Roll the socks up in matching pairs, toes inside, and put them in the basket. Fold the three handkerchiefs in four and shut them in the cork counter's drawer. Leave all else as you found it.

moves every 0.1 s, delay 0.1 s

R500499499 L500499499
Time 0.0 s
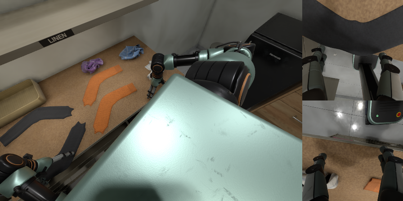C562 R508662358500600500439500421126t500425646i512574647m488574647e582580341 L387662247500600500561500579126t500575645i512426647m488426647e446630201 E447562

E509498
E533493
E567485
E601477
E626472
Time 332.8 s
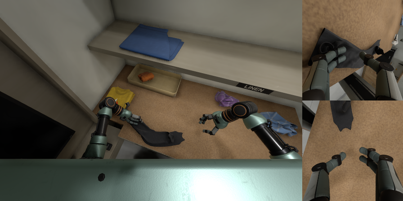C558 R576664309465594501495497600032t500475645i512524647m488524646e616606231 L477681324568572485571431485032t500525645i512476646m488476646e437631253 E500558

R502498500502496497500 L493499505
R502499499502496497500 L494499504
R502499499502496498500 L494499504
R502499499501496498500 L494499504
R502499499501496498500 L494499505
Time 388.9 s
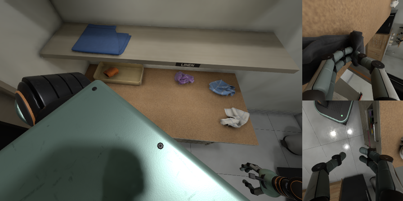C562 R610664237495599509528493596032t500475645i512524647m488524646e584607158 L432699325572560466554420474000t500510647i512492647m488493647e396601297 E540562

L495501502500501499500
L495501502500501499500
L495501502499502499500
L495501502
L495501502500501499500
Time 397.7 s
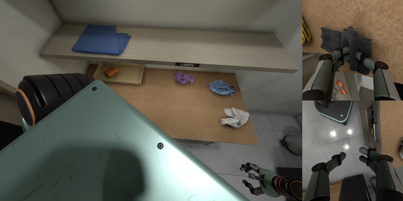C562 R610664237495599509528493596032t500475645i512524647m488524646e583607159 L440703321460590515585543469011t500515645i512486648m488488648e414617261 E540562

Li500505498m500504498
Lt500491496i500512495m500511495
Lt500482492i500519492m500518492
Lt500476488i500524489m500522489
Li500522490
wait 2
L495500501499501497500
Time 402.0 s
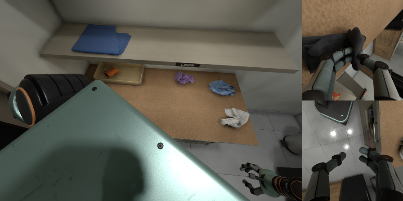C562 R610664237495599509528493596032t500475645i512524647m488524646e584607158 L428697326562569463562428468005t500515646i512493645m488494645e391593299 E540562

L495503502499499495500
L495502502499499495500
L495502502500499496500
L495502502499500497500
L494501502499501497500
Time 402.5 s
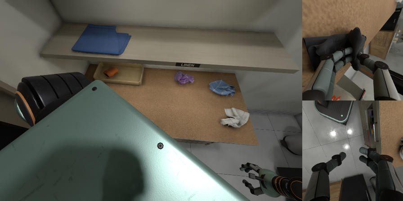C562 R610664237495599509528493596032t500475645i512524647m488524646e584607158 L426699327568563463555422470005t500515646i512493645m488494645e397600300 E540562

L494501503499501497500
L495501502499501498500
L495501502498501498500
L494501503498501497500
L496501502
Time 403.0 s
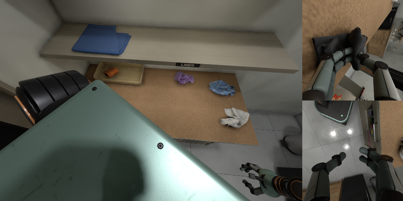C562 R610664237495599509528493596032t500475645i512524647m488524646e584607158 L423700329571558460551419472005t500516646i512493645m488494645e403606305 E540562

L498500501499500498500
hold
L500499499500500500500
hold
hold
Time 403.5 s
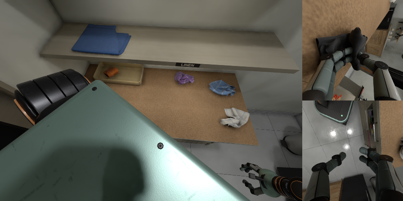C562 R610664237495599509528493596032t500475645i512524647m488524646e583607158 L422700329571557460550418472005t500516646i512493645m488494645e405607306 E540562

hold
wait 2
L499499500501500501500t500478488i500514493m500514493
L499498500501500502500t500491495i500501498m500500498
L499496500501500502500t500507499i500486501m500485501
L499496500502500502500t500512500i500481502m500480502
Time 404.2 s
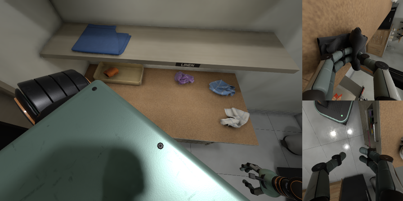C562 R610664237495599509528493596032t500475645i512524647m488524646e583607158 L422699329570559460552419471007t500516645i512491645m488492645e404606305 E540562

L499497500502500503500t500514501i500481502m500480502
L499497499i500489501m500489501
L499497500501500502500t500503500i500496500m500496500
L499497500502500503500
L499495501502502507500t500499500i500501500
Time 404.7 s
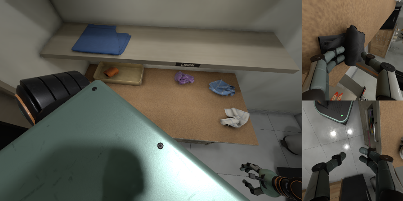C562 R610664237495599509528493596032t500475645i512524647m488524646e584607158 L421698330567563462555422469040t500529645i512472647m488472647e399602303 E540562

L498492501502503510500
L498490501501504511500
L498491501501504512500
L499491501501504512500
L499491501501504512500
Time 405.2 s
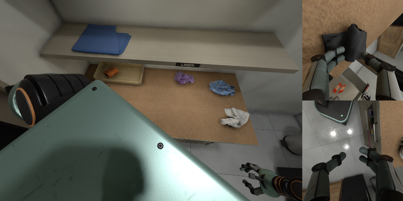C562 R610664237495599509528493596032t500475645i512524647m488524646e584607158 L420695331552576460567435463039t500528645i512473647m488473647e391590303 E540562

L501492500501504512500
L503493499500505513500
L504493498499505513500
L504493498499504513500
L504493498498504513500
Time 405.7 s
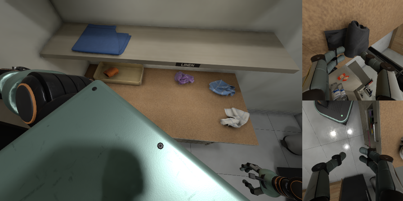C562 R610664237495599509528493596032t500475645i512524647m488524646e584607158 L421691330527586456577453457039t500528645i512473647m488473647e387578310 E540562

L505493498499504514500
L505494498502503514500
L505495496505501513500
L506496495506500512500
L507496494507500512500
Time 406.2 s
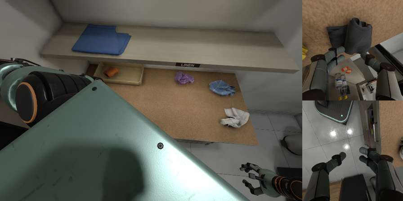C562 R610664237495599509528493596032t500475645i512524647m488524646e583607158 L423689329506591459584473453039t500528645i512473647m488473647e388574314 E540562

L508496495507500512500
L507496495507500512500
L506497496510500510500
L506498495513500508500
L506499494514500506500
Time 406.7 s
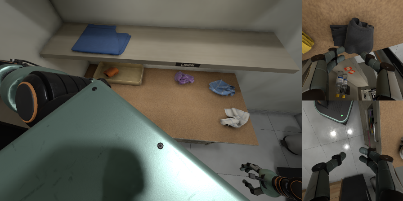C562 R610664237495599509528493596032t500475645i512524647m488524646e583607158 L426688327486596475587500450039t500528645i512473647m488473647e387574312 E540562

L506500494514501506500
L506500495513501506500
L506499495514501506500
L506499495514501506500
L506499495513501506500
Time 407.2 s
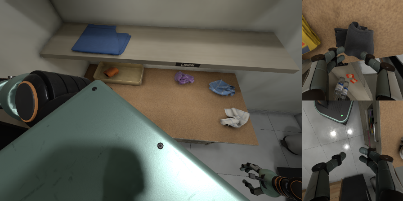C562 R610664237495599509528493596032t500475645i512524647m488524646e584607158 L429688325476597500585521452039t500528645i512473647m488473647e385584297 E540562

L504499497509501504500
hold
hold
hold
hold
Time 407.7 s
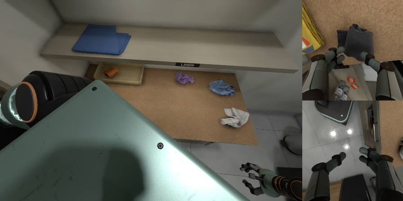C562 R610664237495599509528493596032t500475645i512524647m488524646e583607158 L430687325473596508584528453039t500528645i512473647m488473647e386589289 E540562

L501504498502500502500t500496500i500505500m500504500
L504508496504500504500t500495500i500506500m500505500
L506509494505499505500t500495500m500505500
L506508494506499506500i500503499m500502499
L506509495506500506500t500493498i500506498m500506498
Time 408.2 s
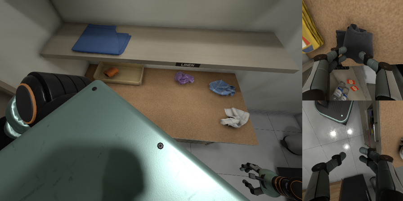C562 R610664237495599509528493596032t500475645i512524647m488524646e583607158 L432691324467594512582535455029t500523645i512478647m488477647e391598279 E540562

L506509496506500505500t500498500i500502500m500502500
L505509496505500505500t500500501i500499501
L505509496505500505500t500502501m500499501
L503508497
L501506499t500501500i500499500
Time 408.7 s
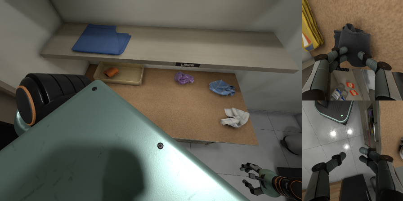C562 R610664237495599509528493596032t500475645i512524647m488524646e583607158 L434695322459589521579546459025t500521646i512480647m488479646e404610262 E540562

L500505500
L499506500
L499506500
L500505500
L500505500
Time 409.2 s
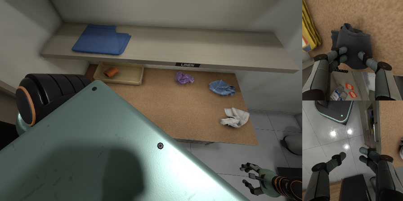C562 R610664237495599509528493596032t500475645i512524647m488524646e583607158 L435699322459589521579546459026t500522646i512479647m488479646e407612260 E540562

L500505500
L499505500
L499504500
L499503500
L500503500
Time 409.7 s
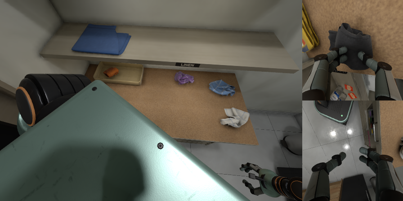C562 R610664237495599509528493596032t500475645i512524647m488524646e583607158 L435701322459589521579546459025t500522645i512479647m488479646e409613260 E540562

L500503500
L499503500
hold
L499502499t500503500
Lt500503501i500500499
Lt500504501
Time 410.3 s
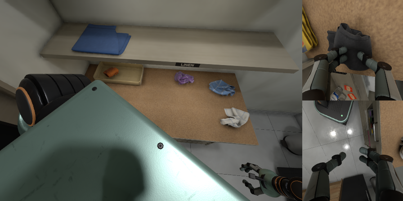C562 R610664237495599509528493596032t500475645i512524647m488524646e583607158 L435702322459589521579546459024t500520645i512479646m488479646e409613259 E540562

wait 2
Lt500505502
L498501500t500498501i500504500m500505500
Lt500497501
L498502500t500496500
Lt500496500i500504500m500505500
L498502500t500496500m500505500
L497502500t500496500i500504500m500505500
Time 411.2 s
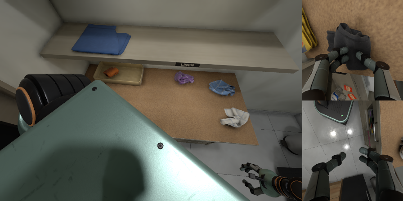C562 R610664237495599509528493596032t500475645i512524647m488524646e583607158 L435702322459589521579546459014t500515645i512483646m488485647e409614260 E540562

Lt500496500i500504500m500505500
L497502500t500496501i500504501m500505500
Li500505500m500506499
L498502501t500495500i500505500m500506499
Lt500494499i500506499m500506499
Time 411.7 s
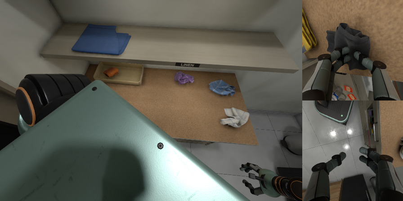C562 R610664237495599509528493596032t500475645i512524647m488524646e583607158 L434703322459589521579546459007t500511646i512486647m488490647e409614260 E540562

L497503501t500494500i500506500m500506500
Lt500500499i500506499m500507499
Lt500500499i500507499m500508499
Li500508499m500503498
hold
Lt500499500i500508499
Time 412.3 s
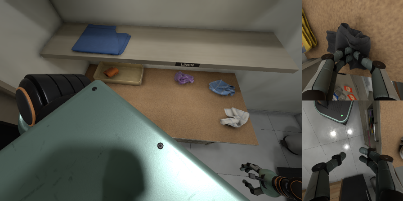C562 R610664237495599509528493596032t500475645i512524647m488524646e583607158 L434703322459589521579546459001t500511646i512492648m488493648e409614260 E540562

Lt500493497i500508496m500509497
Lt500484492i500514492m500516493
Lt500476486i500520488m500523489
Lt500475486i500520489
L498502500t500477487m500522489
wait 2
L498499500499500497500
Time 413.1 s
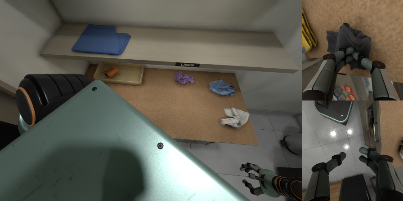C562 R610664237495599509528493596032t500475645i512524647m488524646e583607158 L434703322459589521579546459000t500508644i512496646m488495647e409614260 E540562

L498496501497500494500
L498494501496500493500
L499493501496500493500
L500492500496500492500
L500492500496500492500
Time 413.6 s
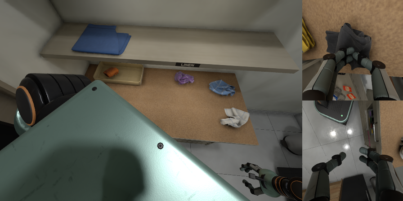C562 R610664237495599509528493596032t500475645i512524647m488524646e583607158 L434701322467593517582537457000t500508644i512496646m488495647e402609265 E540562

L500492500496500492500
L500492501495500492500
L499494501492500491500
L499495501489500489500
L498495501488500488500
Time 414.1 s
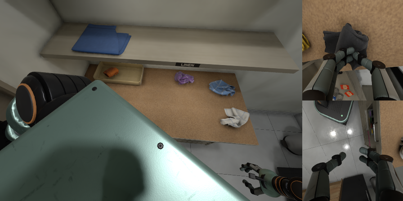C562 R610664237495599509528493596032t500475645i512524647m488524646e583607158 L435697322481598508587521455000t500508644i512496646m488495647e391598278 E540562

L498494502487501487500
L498494501487501487500
L499495501487500487500
L499495501487500487500
L499495501487500487500
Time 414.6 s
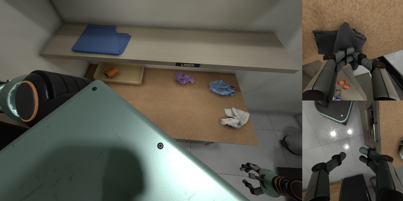C562 R610664237495599509528493596032t500475645i512524647m488524646e584607158 L434695322503599486587491452000t500508644i512496646m488495647e385581300 E540562

L498497501490500487500
L497500501493499486500
L495501501495499485500
L495501500495499485500
L496502501495499484500
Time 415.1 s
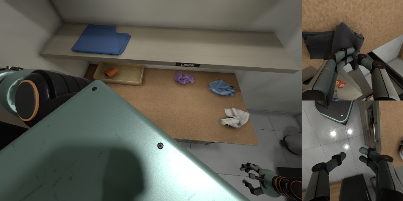C562 R610664237495599509528493596032t500475645i512524647m488524646e583607158 L433694323526592470582462456000t500508644i512497646m488495647e385576307 E540562

L497502501495499484500
L497502501495499484500
L497501501495500486500
L498500501497500491500
hold
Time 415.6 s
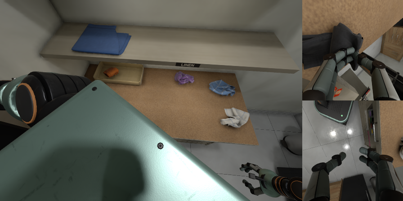C562 R610664237495599509528493596032t500475645i512524647m488524646e584607158 L432695324550578463569438462000t500508644i512497646m488495647e387585302 E540562

hold
hold
L502498498500500500500
L503497497
L503497497500500499500
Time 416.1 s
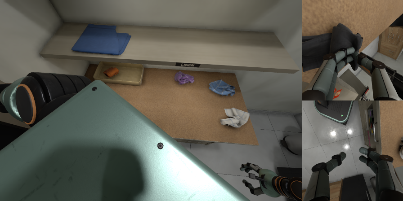C562 R610664237495599509528493596032t500475645i512524647m488524646e584607158 L432695324553576462567435463000t500508644i512497646m488496647e387586301 E540562

L504497497
L504497497500500499500
L504496498499500499500
L503496497
L504496497499500499500
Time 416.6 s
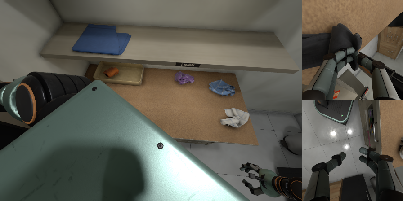C562 R610664237495599509528493596032t500475645i512524647m488524646e584607158 L434694323554575462566434463000t500508644i512497646m488496647e387585301 E540562

L503497497
L503497497500500499500
L502498498
hold
hold
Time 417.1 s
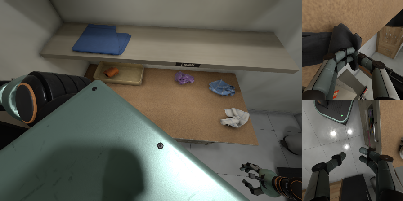C562 R610664237495599509528493596032t500475645i512524647m488524646e584607158 L436692322555574461565433464000t500508644i512497646m488496647e387584301 E540562

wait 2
L498498501500501499500
L496497502500502499500
L495497503501503500500
L495498504501503500500
L494498504501503500500
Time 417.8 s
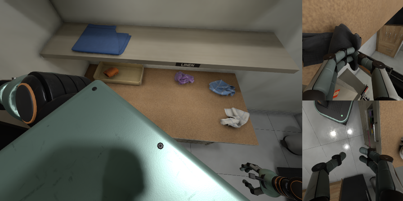C562 R610664237495599509528493596032t500475645i512524647m488524646e584607158 L434692323554574460564433462000t500508644i512497646m488496647e387584302 E540562

L494497503
L494498503500502499500
L494500503500501498500
L495501503500501497500
L495501503
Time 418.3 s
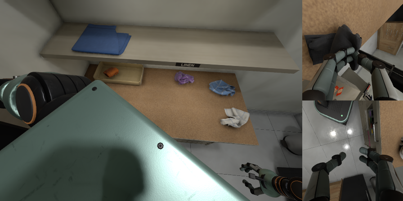C562 R610664237495599509528493596032t500475645i512524647m488524646e584607158 L431691325554573459561432459000t500508644i512497646m488496647e387584303 E540562

L495501503500500498500
L494501503500500498500
L494501503500501498500
L494501504500501498500
L495502504500501498500
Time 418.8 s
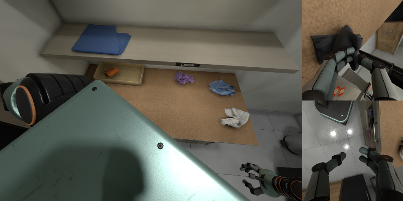C562 R610664237495599509528493596032t500475645i512524647m488524646e584607158 L428692327557571458558429459000t500508644i512497646m488496647e389588303 E540562

L495503503499501498500
L495504503499501498500
L494504503499501498500
L494503503499501498500
L495503503498501498500
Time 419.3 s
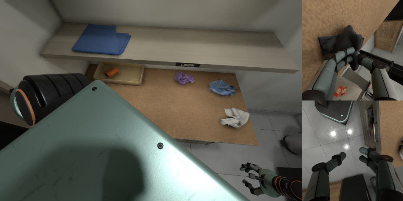C562 R610664237495599509528493596032t500475645i512524647m488524646e584607158 L426694329558568456554427459000t500508644i512497646m488496647e392593303 E540562

L495503504
L496504503499501499500
L495504503499501498500
L495503503499501498500
L497501501499501499500
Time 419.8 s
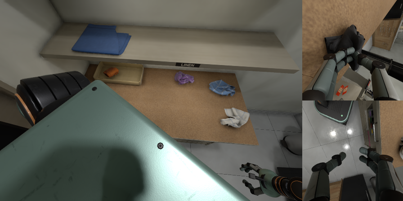C562 R610664237495599509528493596032t500475645i512524647m488524646e584607158 L423696331560565453551424460000t500508644i512497646m488496647e398600305 E540562

hold
hold
hold
L501498498500499500500
L503497497500498500500
L505497496500498500500
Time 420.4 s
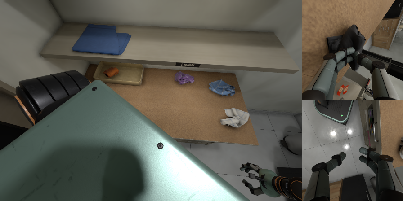C562 R610664237495599509528493596032t500475645i512524647m488524646e584607158 L423696331560564452550423461000t500508644i512497646m488496647e399601305 E540562

L505496495500498500500
L505496495500498500500
L505496495500498500500
L505497495500498500500
L505496495500498499500
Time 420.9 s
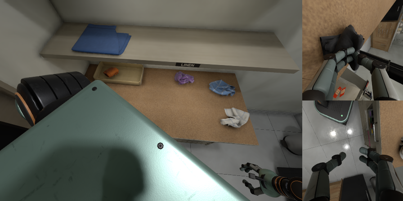C562 R610664237495599509528493596032t500475645i512524647m488524646e584607158 L425695329562564455552423463000t500508644i512497646m488496647e396598303 E540562

L505496496500498500500
L505496496500498500500
L505498495500498499500
L505499494500498499500
L506500495500498499500
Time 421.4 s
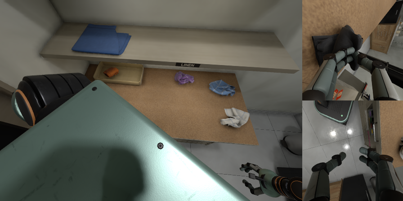C562 R610664237495599509528493596032t500475645i512524647m488524646e584607158 L428693327564564457553423465000t500508644i512497646m488496647e393595301 E540562

L506500495499498499500
L506500495
L506499495499498499500
L506499495
L505500495500498499500
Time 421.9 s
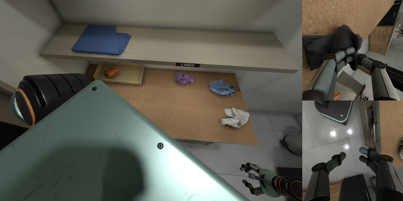C562 R610664237495599509528493596032t500475645i512524647m488524646e584607158 L432693324566562458553422468000t500508644i512497646m488496647e392595299 E540562

L503502497500499498500
L500504499
L499505501499500499500
L498505501
L498505501499500499500
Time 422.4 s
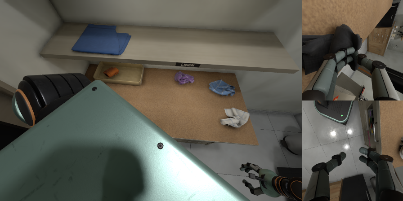C562 R610664237495599509528493596032t500475645i512524647m488524646e584607158 L432695324568560459552420469000t500508644i512497646m488496647e394597299 E540562

L498505501
L498504501500500499500
L498504501500500499500
L497504501499500499500
L496503502
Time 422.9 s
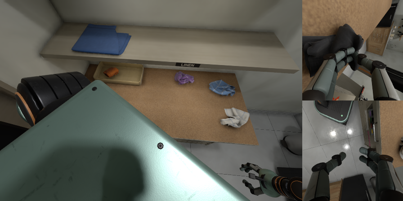C562 R610664237495599509528493596032t500475645i512524647m488524646e584607158 L431698325569559458550419470000t500508644i512497646m488496647e398603300 E540562

L496502502
L496501503500500499500
L495501502
L495502503500500499500
L495502502499500499500
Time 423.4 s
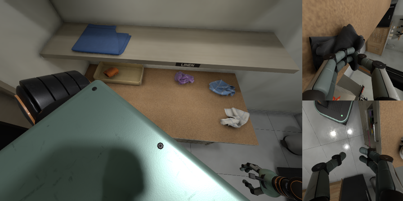C562 R610664237495599509528493596032t500475645i512524647m488524646e583607158 L429699326570557458549418470000t500508644i512497646m488496647e401605302 E540562

L496502503
L495502502
L495502502500500499500
hold
hold
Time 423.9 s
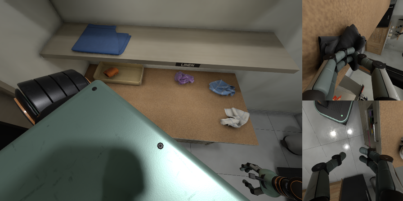C562 R610664237495599509528493596032t500475645i512524647m488524646e583607158 L427700328571556457548417471000t500508644i512497646m488496647e405607305 E540562

hold
hold
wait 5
L501496499502502504500
L503493497503503508500
L505492495504503510500
